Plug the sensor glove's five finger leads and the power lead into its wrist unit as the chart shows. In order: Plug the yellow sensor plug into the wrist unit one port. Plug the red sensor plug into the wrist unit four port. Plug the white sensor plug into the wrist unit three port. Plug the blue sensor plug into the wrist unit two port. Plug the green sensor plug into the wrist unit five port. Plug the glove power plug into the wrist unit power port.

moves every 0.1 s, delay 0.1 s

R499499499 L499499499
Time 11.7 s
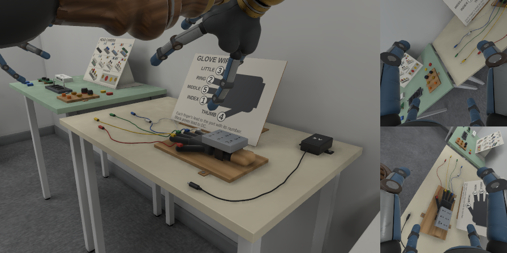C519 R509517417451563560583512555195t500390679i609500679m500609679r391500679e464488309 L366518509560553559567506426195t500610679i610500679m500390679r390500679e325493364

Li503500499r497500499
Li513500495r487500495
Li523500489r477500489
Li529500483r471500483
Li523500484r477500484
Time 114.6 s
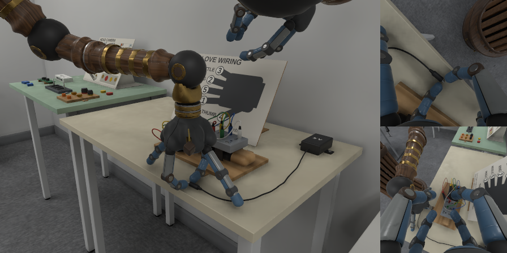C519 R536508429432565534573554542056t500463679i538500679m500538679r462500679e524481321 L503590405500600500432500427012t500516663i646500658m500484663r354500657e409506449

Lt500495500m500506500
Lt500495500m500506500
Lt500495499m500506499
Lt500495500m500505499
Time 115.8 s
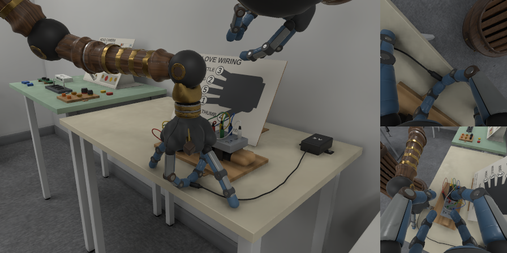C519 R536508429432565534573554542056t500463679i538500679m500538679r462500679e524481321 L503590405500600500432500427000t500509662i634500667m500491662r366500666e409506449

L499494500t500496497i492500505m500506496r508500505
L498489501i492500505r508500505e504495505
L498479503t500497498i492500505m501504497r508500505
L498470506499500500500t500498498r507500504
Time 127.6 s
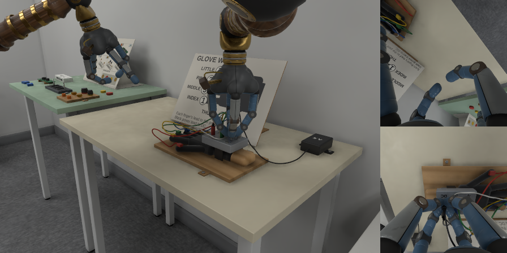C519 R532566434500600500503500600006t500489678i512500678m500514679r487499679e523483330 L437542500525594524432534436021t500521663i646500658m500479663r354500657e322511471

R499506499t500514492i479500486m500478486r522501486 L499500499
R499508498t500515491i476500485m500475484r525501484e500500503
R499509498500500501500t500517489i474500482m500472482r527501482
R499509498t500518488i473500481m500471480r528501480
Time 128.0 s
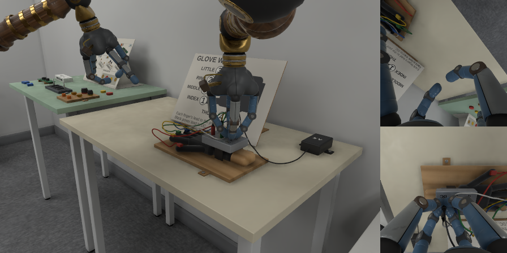C519 R532567434501600500503500600006t500489678i512500678m500514679r487499679e523482330 L437542500525594524432534435021t500521663i646500658m500479663r354500657e322511471

R499510498
R499512498
R499511498
R499512498
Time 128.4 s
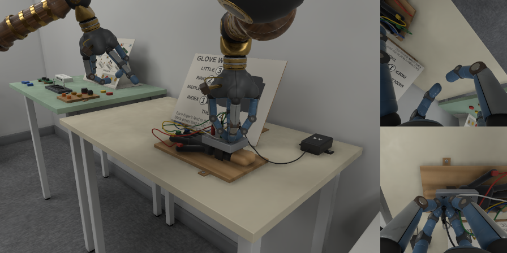C519 R532568434500600501503499600005t500489678i512500678m500514678r487499678e523483330 L437542500525594524432534436021t500521663i646500658m500479663r354500657e322511471

R500500499500500500500
hold
hold
R499500499
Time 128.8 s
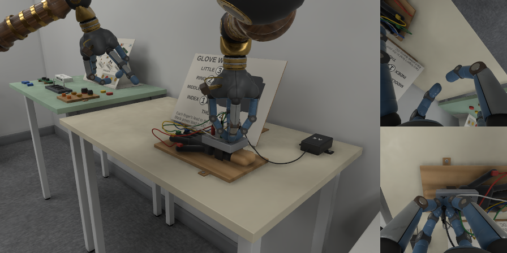C519 R532568434500600501503499600005t500489678i512499678m500514678r487499678e523483330 L437542500524594524432534436021t500521663i646500658m500479663r354500657e322511471

hold
hold
R499500498499500500500m500472481r528501481
R499499498t500513492i480501487m500479487r521501487
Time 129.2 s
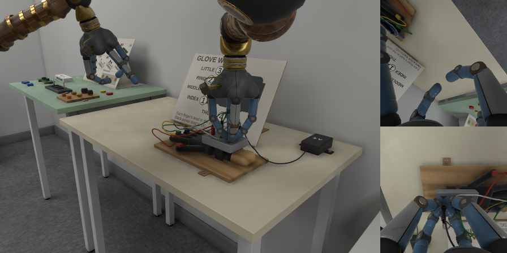C519 R532568434500600501503499600005t500489678i512499678m500514678r487499678e523483330 L437542500525594524432534436021t500521663i646500658m500479663r354500657e322511471

Rt500503497i493501495m500492495r507501495
Rt500496501i503500500m500501500r498501500
Rt500495501i504500501m500502501r497501501
Rt500496501i504501501m500502501r497501501
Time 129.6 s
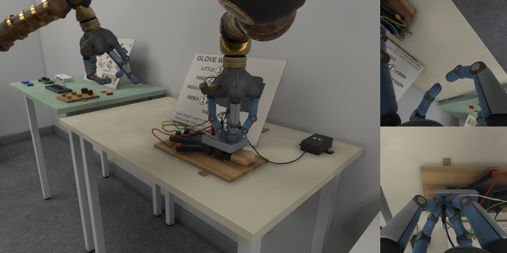C519 R532568434500600500503500600011t500485678i515499678m500515679r485499679e523483330 L437542500525594524432534435021t500521663i646500658m500479663r354500657e322511471

hold
R499497500t500497500i503500500m500503500r497500500
R499486499t500492500i508500500m500510500r492500500
R499473498t500487500i513500500m500517499r487500500
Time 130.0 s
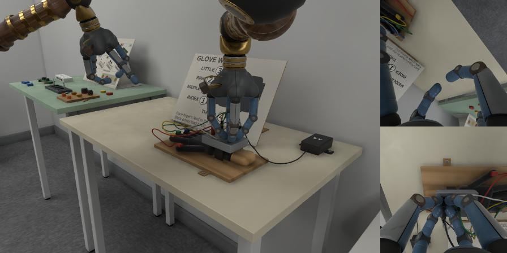C519 R532566433500600500503500600019t500480679i519500679m500519679r481500679e523482330 L437542500525594524432534436021t500521663i646500658m500479663r354500657e322511471

R498461496501500499500t500484500i517500500m500520499r483500500
R495454493503500497500t500486500i515500500m500514500r485500500e510485486
R493454488507500493500t500492500e508488474
R491457483511500490500e502495463
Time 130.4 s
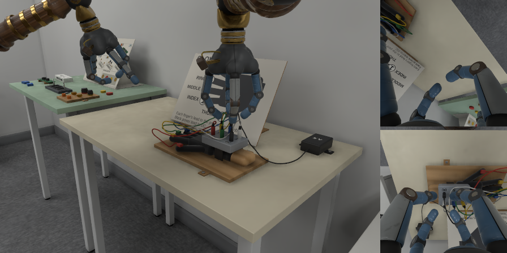C519 R531547431506600506503494600055t500463679i536500678m500537678r464500679e527477322 L437542500525594524432534436021t500521663i646500658m500479663r354500657e322511471

R487463478512500488500e497500456
R485469474512500489500e494502456
R486480477509500492500
R490489483505500495500
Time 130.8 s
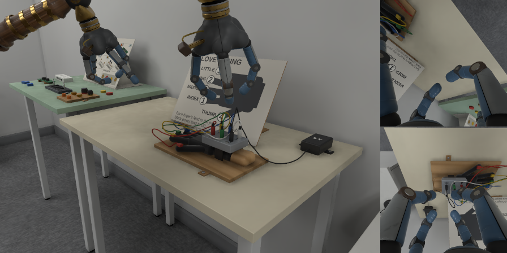C519 R526534422522595523500477597056t500463679i538500679m500538678r462500679e525478303 L437542499525594524432534436021t500521663i646500658m500479663r354500657e322511471

R494496492502500497500
hold
hold
hold
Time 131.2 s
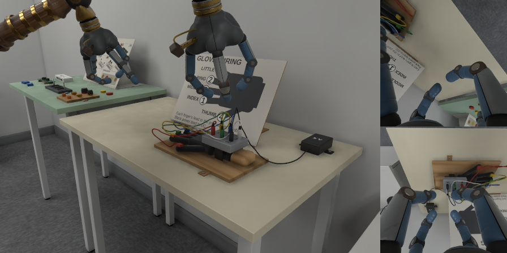C519 R525533420524594524500475597056t500463679i538500679m500538678r462500679e524479300 L437542500524594524432534436021t500521663i646500658m500479663r354500657e322511471

hold
R499499498
hold
hold
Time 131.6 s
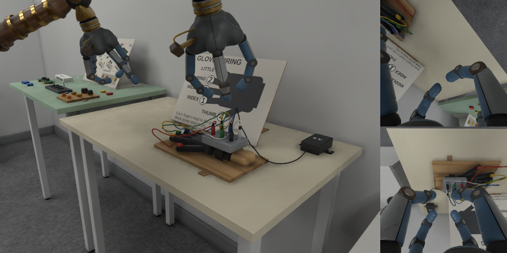C519 R525533420524594524500475597056t500463679i538500679m500538678r462500679e524479300 L437542500525594524432534436021t500521663i646500658m500479663r354500657e322511471

hold
hold
hold
hold
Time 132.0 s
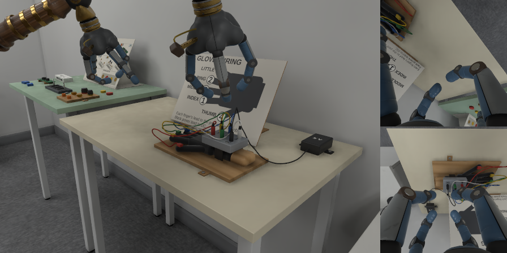C519 R525533420524594524500475597056t500463679i538500679m500538678r462500679e524479300 L437542500525594524432534436021t500521663i646500658m500479663r354500657e322511471

hold
hold
hold
hold
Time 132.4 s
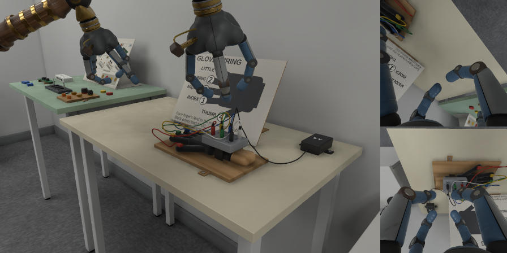C519 R525533420524594524500475597056t500463679i538500679m500538678r462500679e524479300 L437542500525594524432534436021t500521663i646500658m500479663r354500657e322511471

done
